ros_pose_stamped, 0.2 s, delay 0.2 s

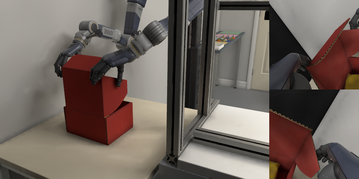R 640 -239 227, 24 15 -96, 96 -20 21, 74, tips 15 2 124, 21 91 125, 4 92 125, -13 92 121, -27 92 108. L 717 2 252, 11 -30 -95, -74 61 -28, 78, tips 15 -2 126, 21 -94 127, 4 -96 125, -13 -99 121, -28 -99 105. Base. Camera 1452 559 549, -81 -49 -34, -51 86 -3
right_pose: {position: {x: 0.6397, y: -0.2386, z: 0.2272}, orientation: {x: 0.760, y: 0.634, z: 0.139, w: 0.019}}
right_gripper: {position: 0.0741}
right_thumb: {thumb_x: 0.0145, thumb_y: 0.0024, thumb_z: 0.1244}
right_index: {index_x: 0.0205, index_y: 0.0914, index_z: 0.1255}
right_middle: {middle_x: 0.0038, middle_y: 0.0915, middle_z: 0.1251}
right_ring: {ring_x: -0.0127, ring_y: 0.0921, ring_z: 0.1211}
right_little: {little_x: -0.0271, little_y: 0.0920, little_z: 0.1082}
left_pose: {position: {x: 0.7167, y: 0.0019, z: 0.2516}, orientation: {x: 0.410, y: -0.898, z: 0.160, w: 0.010}}
left_gripper: {position: 0.0785}
left_thumb: {thumb_x: 0.0152, thumb_y: -0.0017, thumb_z: 0.1261}
left_index: {index_x: 0.0209, index_y: -0.0941, index_z: 0.1267}
left_middle: {middle_x: 0.0041, middle_y: -0.0964, middle_z: 0.1254}
left_ring: {ring_x: -0.0125, ring_y: -0.0995, ring_z: 0.1214}
left_little: {little_x: -0.0279, little_y: -0.0993, little_z: 0.1050}
base: {forward: 0.0000, left: 0.0000, turn_left: 0.000}

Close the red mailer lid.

right_pose: {position: {x: 0.6295, y: -0.2247, z: 0.2258}, orientation: {x: 0.754, y: 0.639, z: 0.152, w: 0.007}}
right_gripper: {position: 0.0738}
right_thumb: {thumb_x: 0.0146, thumb_y: 0.0028, thumb_z: 0.1243}
right_index: {index_x: 0.0211, index_y: 0.0909, index_z: 0.1257}
right_middle: {middle_x: 0.0038, middle_y: 0.0909, middle_z: 0.1251}
right_ring: {ring_x: -0.0126, ring_y: 0.0915, ring_z: 0.1211}
right_little: {little_x: -0.0274, little_y: 0.0926, little_z: 0.1084}
left_pose: {position: {x: 0.7101, y: -0.0105, z: 0.2508}, orientation: {x: 0.429, y: -0.888, z: 0.167, w: 0.011}}
left_gripper: {position: 0.0931}
left_thumb: {thumb_x: 0.0151, thumb_y: 0.0098, thumb_z: 0.1236}
left_index: {index_x: 0.0209, index_y: -0.0988, index_z: 0.1254}
left_middle: {middle_x: 0.0041, middle_y: -0.0993, middle_z: 0.1254}
left_ring: {ring_x: -0.0126, ring_y: -0.0993, ring_z: 0.1214}
left_little: {little_x: -0.0280, little_y: -0.0993, little_z: 0.1050}
base: {forward: -0.0002, left: 0.0000, turn_left: 0.000}
